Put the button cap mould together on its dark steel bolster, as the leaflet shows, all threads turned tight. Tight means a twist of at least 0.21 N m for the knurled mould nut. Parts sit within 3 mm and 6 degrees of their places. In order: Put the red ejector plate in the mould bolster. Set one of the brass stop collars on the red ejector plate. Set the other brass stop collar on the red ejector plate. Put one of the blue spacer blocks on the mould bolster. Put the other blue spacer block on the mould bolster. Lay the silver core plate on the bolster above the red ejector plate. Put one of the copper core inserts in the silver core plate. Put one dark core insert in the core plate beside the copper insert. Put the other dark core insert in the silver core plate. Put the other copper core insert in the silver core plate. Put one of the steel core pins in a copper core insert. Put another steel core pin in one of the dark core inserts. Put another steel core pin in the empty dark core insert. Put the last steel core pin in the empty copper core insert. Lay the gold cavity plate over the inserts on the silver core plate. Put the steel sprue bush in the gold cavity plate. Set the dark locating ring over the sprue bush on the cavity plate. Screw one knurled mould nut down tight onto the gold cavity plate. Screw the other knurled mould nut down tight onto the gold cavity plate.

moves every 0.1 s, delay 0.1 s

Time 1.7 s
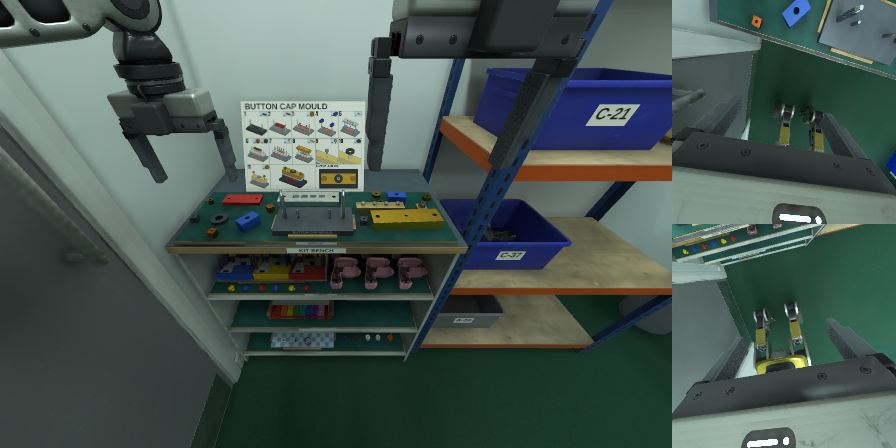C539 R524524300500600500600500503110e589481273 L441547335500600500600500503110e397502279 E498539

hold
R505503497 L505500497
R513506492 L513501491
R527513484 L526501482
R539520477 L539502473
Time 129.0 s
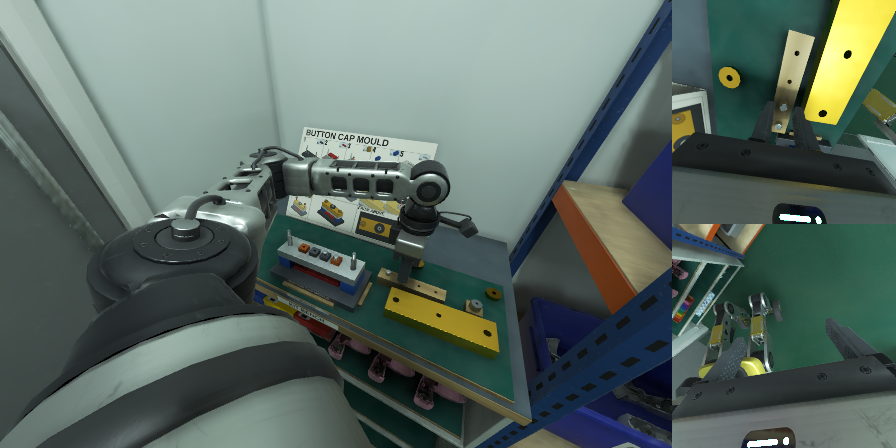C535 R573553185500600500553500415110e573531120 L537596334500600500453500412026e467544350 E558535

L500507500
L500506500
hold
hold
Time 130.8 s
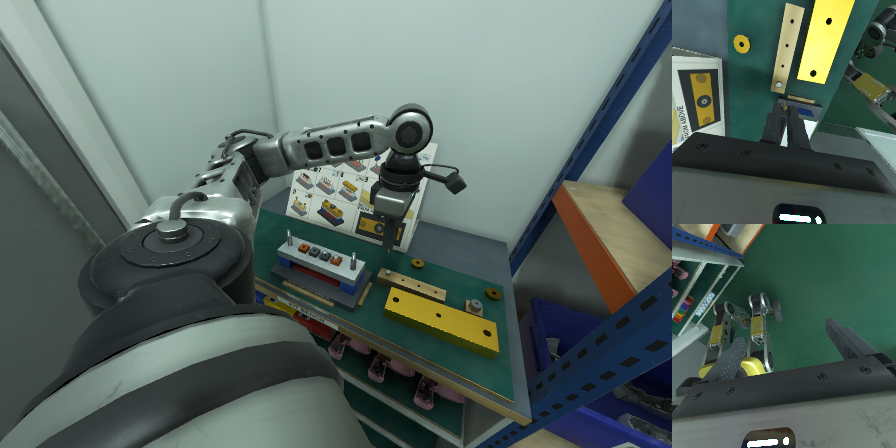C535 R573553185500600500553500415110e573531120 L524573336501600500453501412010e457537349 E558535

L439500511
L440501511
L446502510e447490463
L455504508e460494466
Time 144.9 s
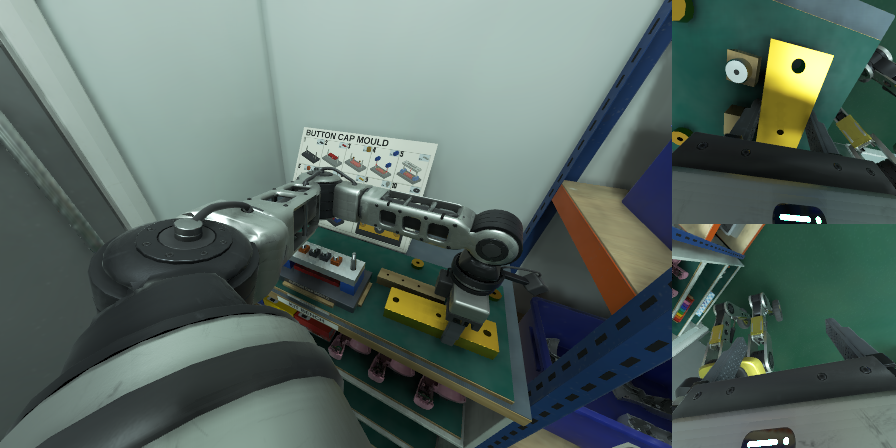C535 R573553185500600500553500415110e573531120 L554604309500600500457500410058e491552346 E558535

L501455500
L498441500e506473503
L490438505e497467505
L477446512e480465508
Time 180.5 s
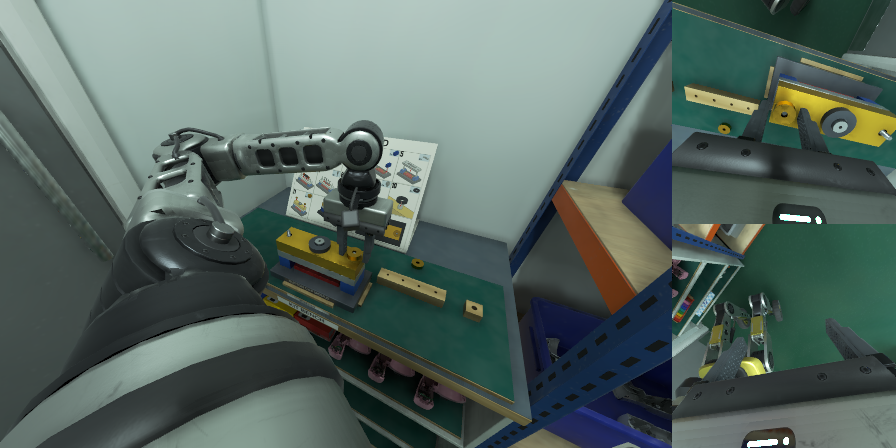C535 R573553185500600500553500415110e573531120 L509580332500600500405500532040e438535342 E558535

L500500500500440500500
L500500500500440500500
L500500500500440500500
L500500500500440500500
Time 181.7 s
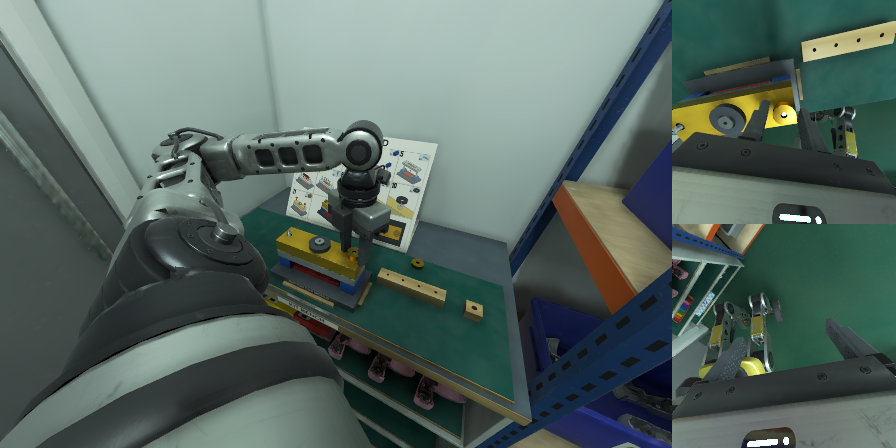C535 R573553185500600500553500415110e573531120 L509580332500600500569500428040e438535342 E558535

L500500500500440500500
L500500500500440500500
L500500500500440500500
L500500500500440500500
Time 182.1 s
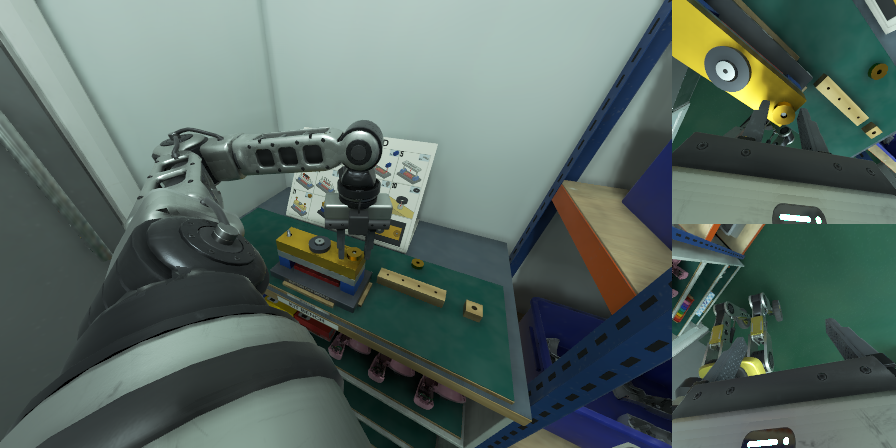C535 R573553185500600500553500415110e573531120 L509580332500600500600500509040e438535342 E558535

L500500500500448500460
L500500500500489500500
L500500500500534500500
L500500500500556500500
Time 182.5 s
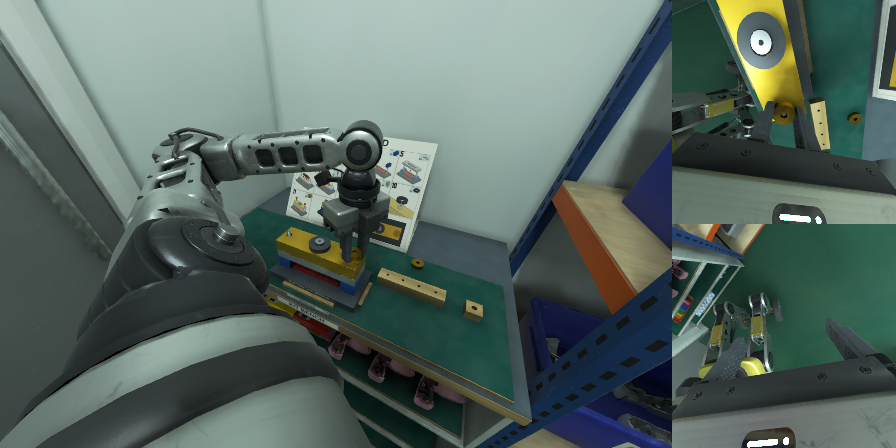C535 R573553185500600500553500415110e573531120 L509580332500600500588501547027e438535342 E558535

L500500500500560500500
L500500500500560500500
L500500500500560500500
L500500500500560500500
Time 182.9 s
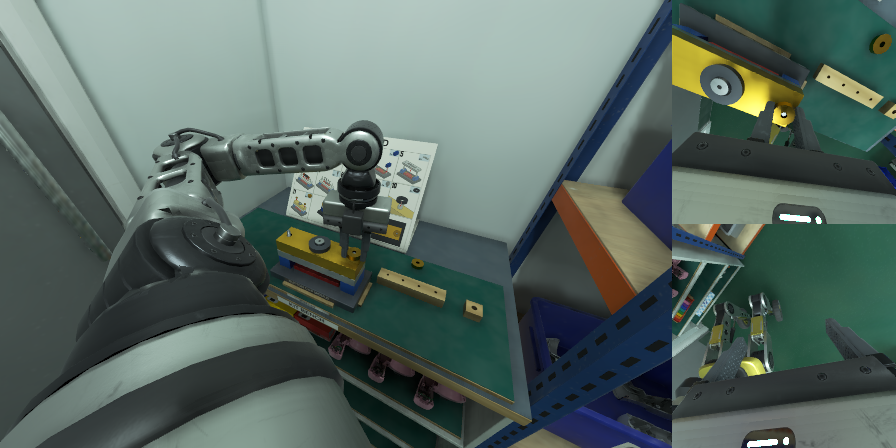C535 R573553185500600500553500415110e573531120 L509580332500600500592500462027e438535342 E558535

L500500500500560500500
L500500500500560500500
L500500500500560500500
L500500500500560500500
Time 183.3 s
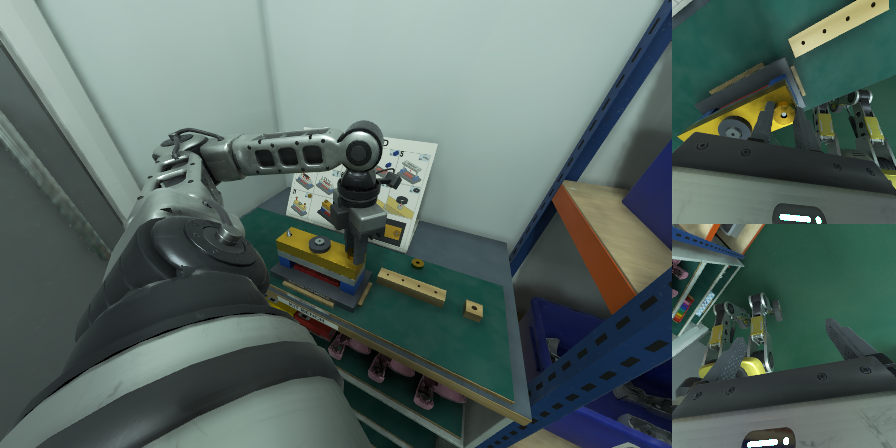C535 R573553185500600500553500415110e573531120 L509580332500600500529500404027e438535342 E558535

L500500500500560500500
L500500501500560500500
L500500501500560500500
L500500501500560500500
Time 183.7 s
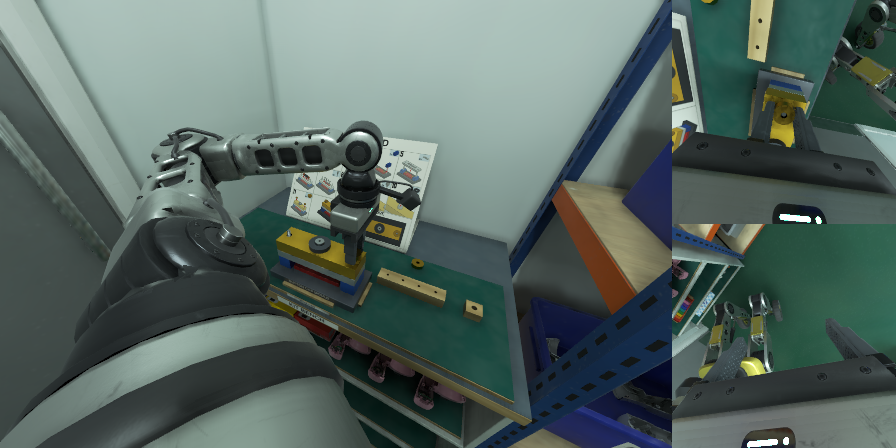C535 R573553185500600500553500415110e573531120 L509580332500600500444500417027e438535342 E558535

L500500501500560501500
L500500501500560501500
L500500501500560500500
L500500501500560500500
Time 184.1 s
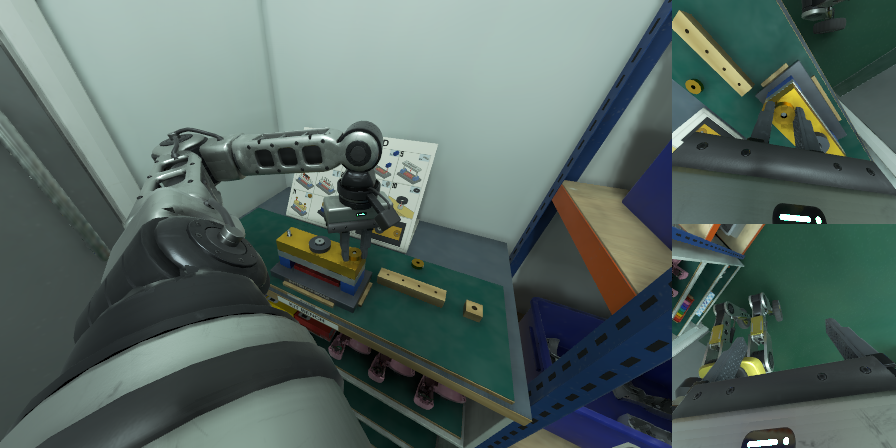C535 R573553185500600500553500415110e573531120 L509580332500600500400500492027e438535342 E558535

L500500501500561500500
L500500501500560500500
L500500501500560500500
L500500501500560500500
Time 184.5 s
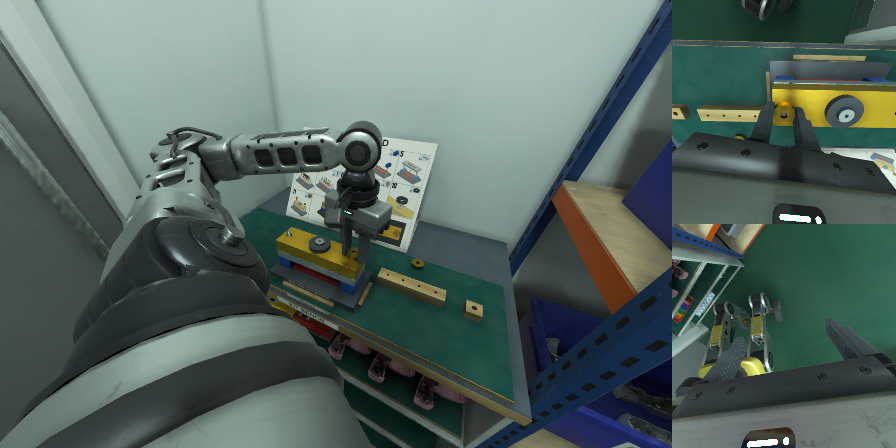C535 R573553185500600500553500415110e573531120 L509580332500600500431500572027e438535342 E558535

L500500501501556500500
L501500501501535500500
L501500501500513500500
hold
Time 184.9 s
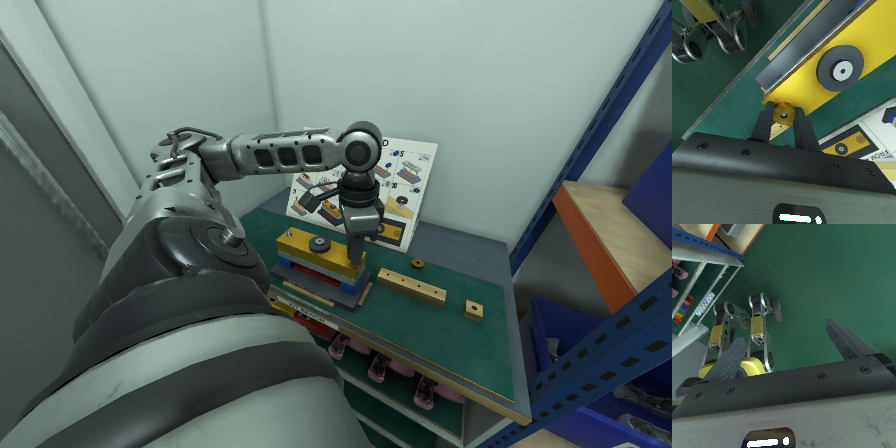C535 R573553185500600500553500415110e573531120 L509580332500600500488500599027e438535342 E558535

hold
L500500501501475500513
L500500501501450500500
L500500500500440500500
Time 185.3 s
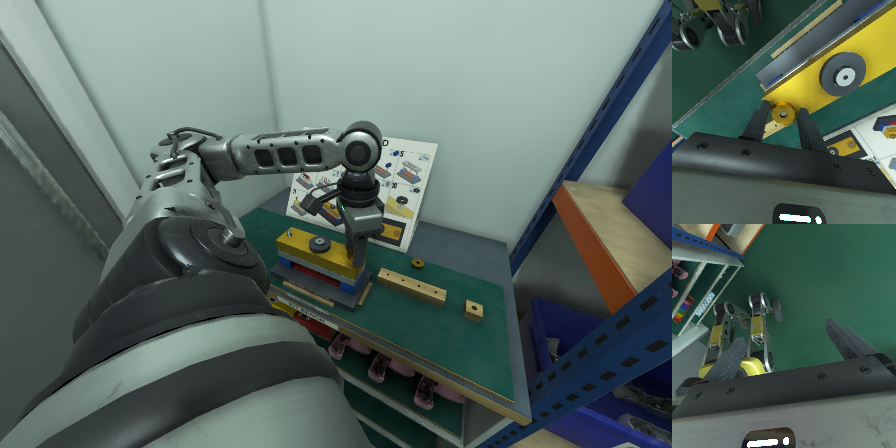C535 R573553185500600500553500415110e573531120 L509580332500600500466500594040e438535342 E558535

L500500499499440500500
L500500499500440500500
L500500500500440500500
L500500500500440500500
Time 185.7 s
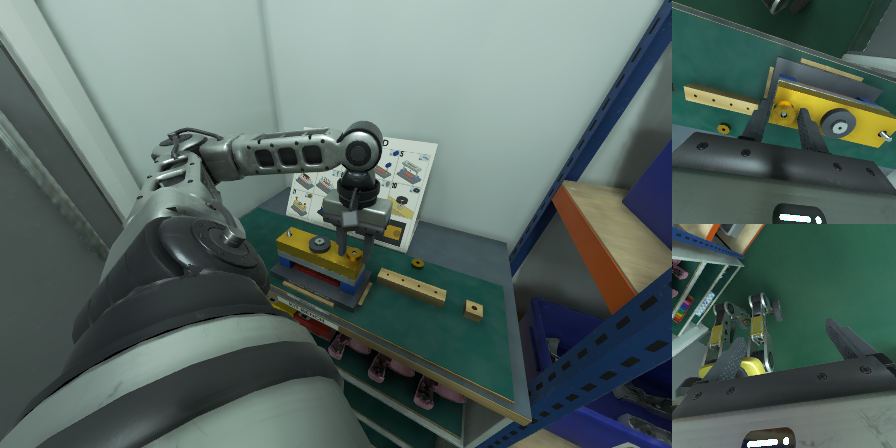C535 R573553185500600500553500415110e573531120 L509580332500600500405500532040e438535342 E558535

L500500500500440500500
L500500500500440500500
L500500500500440500500
L500500500500440500500
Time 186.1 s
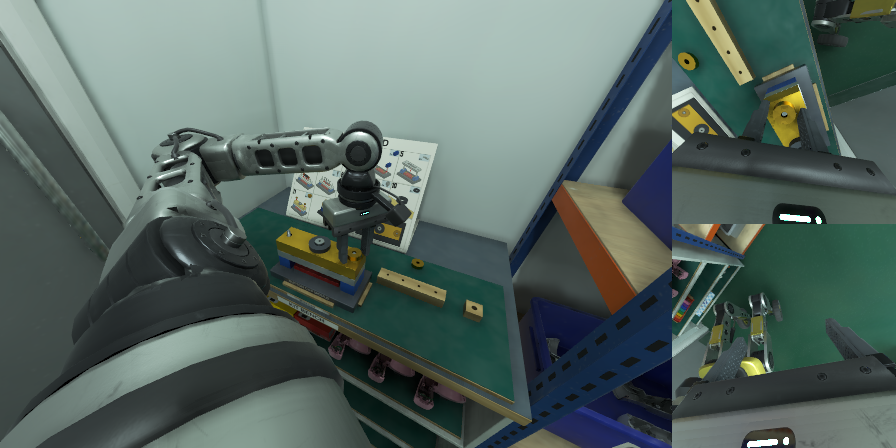C535 R573553185500600500553500415110e573531120 L509580332500600500415500447040e438535342 E558535

L500500500500440500500
L500500500500440500500
L500500500500440500500
L500500500500440500500
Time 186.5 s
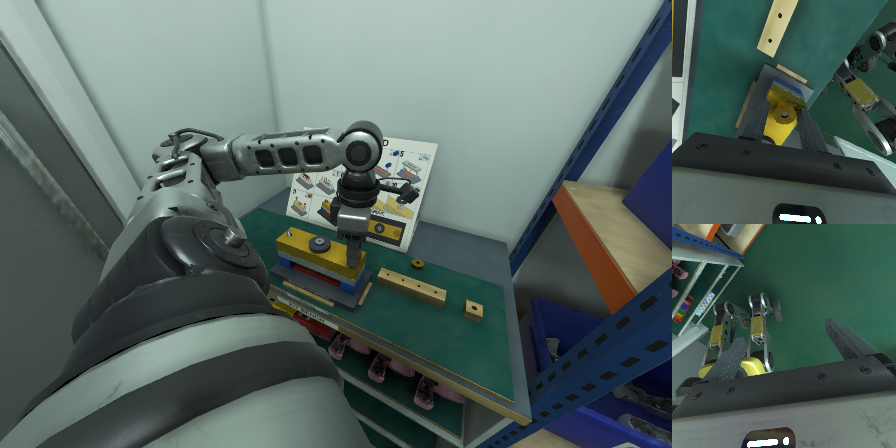C535 R573553185500600500553500415110e573531120 L509580332500600500488500401040e438535342 E558535

L500500500500440500500
L500500500500440500500
L500500500500440500500
L500500500500440499500
